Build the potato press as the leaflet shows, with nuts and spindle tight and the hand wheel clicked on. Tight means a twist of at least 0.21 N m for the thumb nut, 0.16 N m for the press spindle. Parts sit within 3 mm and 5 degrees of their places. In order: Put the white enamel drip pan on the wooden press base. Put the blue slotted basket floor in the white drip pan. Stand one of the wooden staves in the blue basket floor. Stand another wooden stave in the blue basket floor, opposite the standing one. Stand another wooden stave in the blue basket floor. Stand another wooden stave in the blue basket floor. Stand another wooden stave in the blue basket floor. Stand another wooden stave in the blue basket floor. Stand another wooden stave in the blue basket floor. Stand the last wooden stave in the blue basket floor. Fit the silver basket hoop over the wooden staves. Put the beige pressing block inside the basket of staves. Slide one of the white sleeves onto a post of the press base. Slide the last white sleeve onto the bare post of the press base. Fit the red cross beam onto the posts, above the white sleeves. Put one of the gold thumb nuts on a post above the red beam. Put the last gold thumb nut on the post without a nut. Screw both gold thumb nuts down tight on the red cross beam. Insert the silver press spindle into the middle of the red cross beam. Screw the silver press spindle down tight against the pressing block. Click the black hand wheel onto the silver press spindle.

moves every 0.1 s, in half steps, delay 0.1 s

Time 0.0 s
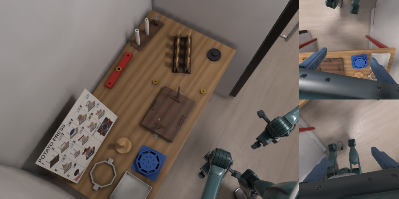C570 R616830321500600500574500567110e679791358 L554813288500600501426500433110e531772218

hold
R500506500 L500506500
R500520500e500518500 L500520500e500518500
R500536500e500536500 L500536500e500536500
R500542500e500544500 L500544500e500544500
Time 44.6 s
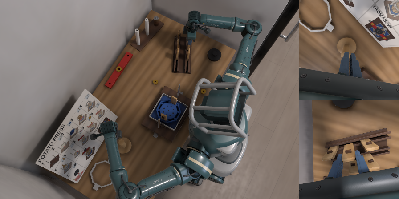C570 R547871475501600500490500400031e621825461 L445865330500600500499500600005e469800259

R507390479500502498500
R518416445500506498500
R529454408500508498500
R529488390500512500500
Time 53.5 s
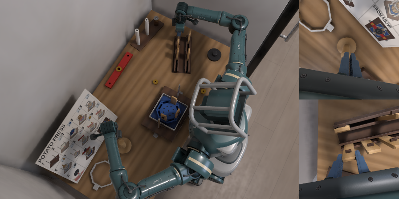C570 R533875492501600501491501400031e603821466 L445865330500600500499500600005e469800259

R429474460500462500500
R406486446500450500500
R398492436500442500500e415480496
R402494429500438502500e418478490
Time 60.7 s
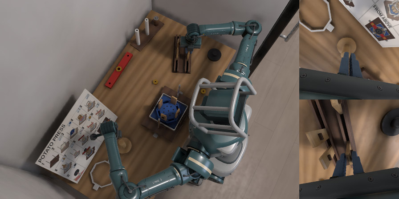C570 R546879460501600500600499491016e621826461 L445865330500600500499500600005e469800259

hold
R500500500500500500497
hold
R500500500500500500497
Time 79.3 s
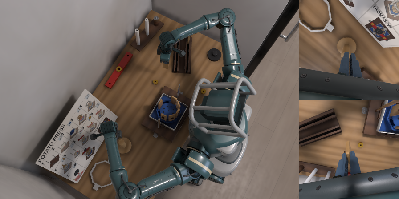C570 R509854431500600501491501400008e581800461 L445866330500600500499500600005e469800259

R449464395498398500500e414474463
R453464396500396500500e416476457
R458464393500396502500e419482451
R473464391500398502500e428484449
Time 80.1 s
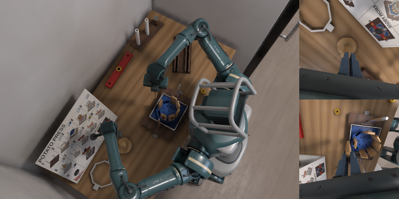C570 R497839382500600501599500490008e547791441 L445866330500600500499500600005e469800259

R518556436500448500500
R510578466500470500500
R503586486498488500500
R501582496
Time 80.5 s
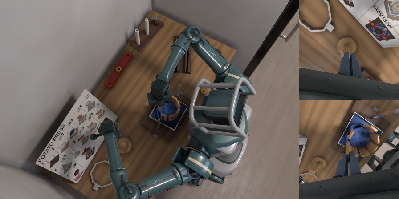C570 R501851370500600501597499524008e539795435 L445865330500600500499500600005e469800259

R500568500
R500540500
hold
hold
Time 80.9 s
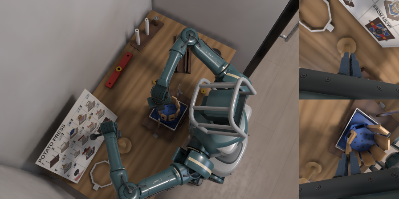C570 R501864370501600500597499525008e536803436 L445865330500600500499500600005e469800259

hold
hold
R500510500501500502500
R500520500
R500524500502500500500
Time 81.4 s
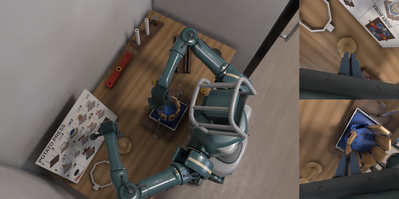C570 R501865370499600501597500525008e536803436 L445865330500600500499500600005e469800259

R500524500e497502497
R500524500
R500522500
R500514500
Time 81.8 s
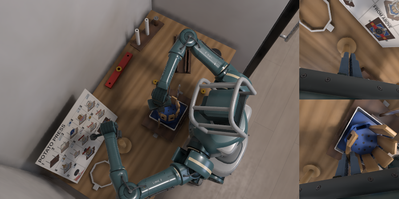C570 R501870370500600501597500525008e535804436 L445865330500600500499500600005e469800259

hold
R500502500
hold
hold
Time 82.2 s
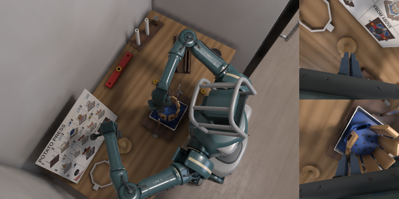C570 R501871370500600501597500525008e534805436 L445865330500600500499500600005e469800259

hold
hold
hold
hold
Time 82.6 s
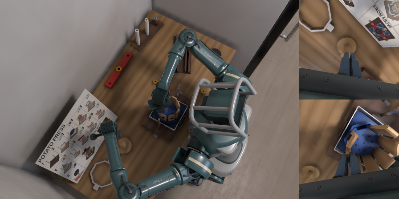C570 R501871370500600501597500525008e534805436 L445865330500600500499500600005e469800259

hold
hold
hold
hold
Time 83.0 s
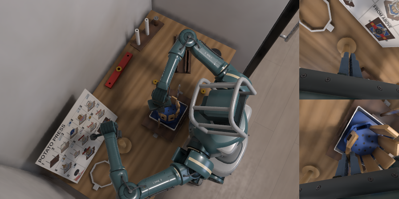C570 R501871370500600501597500525008e534805436 L445865330500600500499500600005e469800259

hold
hold
hold
R500502500500500500511 L496510491500488500539e498512491
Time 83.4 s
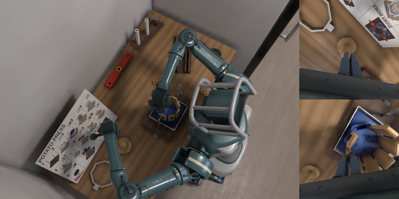C570 R501871370500600501597500525008e535805436 L445865330500600500499500600005e469800259

R500498500 L490522481500472500500e498524483
R500482500 L485536468500454500500e502528474
R501462502500500500506 L480548456500440500500e504538468
R506454518500502500500 L476560447500426502500e507544463
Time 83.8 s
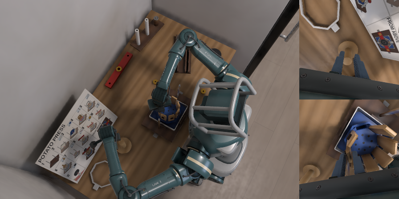C570 R501868370499600501597500525023e535804436 L443871325501600500473500596030e469804256

R515460539500504500500 L473566442500416502500e509548461
R528480571500506500500 L474564444500418502500
R539498600500508500500 L475558449500426502500
R545506612500508500500 L482552463500446500500e507534481
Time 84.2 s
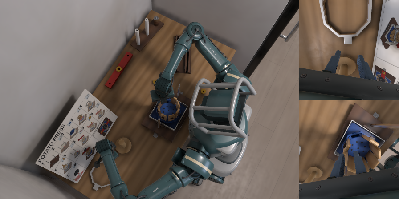C570 R505862382499600501598500521024e543801443 L437885312500600501423500564044e471814248

R545506612500508500500 L491542479498470500500
R543506611500510500500 L496524491
R543506611500510500500e610520545 L500508498500498500500
R545506612502508499500
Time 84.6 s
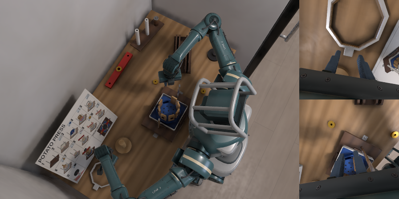C570 R515863407499600500599501514024e566807459 L435893308500600500412500547044e471819246

R545504610502508499500
R543504611500510498500
R542506613500510500500
R543506611500508500500
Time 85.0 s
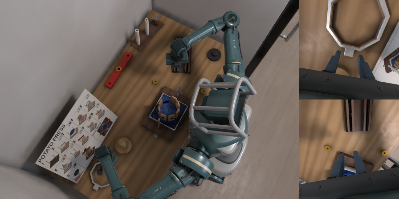C570 R525864431500600500600500507024e590813465 L435893308500600500412500547044e472819245

R543504611500508500500
R543504611500510500500
R543504611502510500500
R543504611502508500500
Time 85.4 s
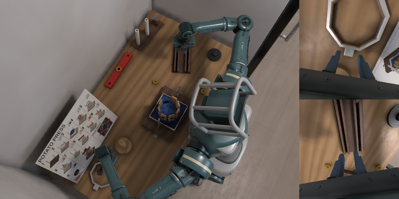C570 R535865456500600499600500500024e608820465 L435893308500600500412500547044e472819245

R541504611500508500500
R541504611500510498500
R540506606502508499500
R529516583502506500500
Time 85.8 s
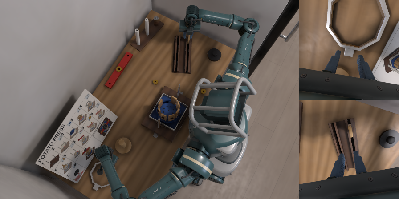C570 R545867480500600499600500494024e617824462 L435893308500600500412500547044e472819245

R518522554502504500500
R508516527502502500500
hold
hold
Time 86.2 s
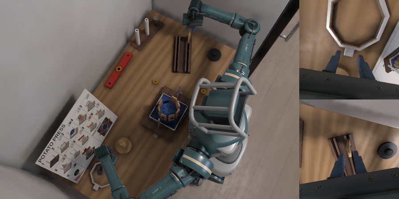C570 R549870491500600500600500491024e618825462 L435893308500600500412500547044e472819245

hold
hold
R498516500500500498500
R497534497
R499542498500502498500e500498500
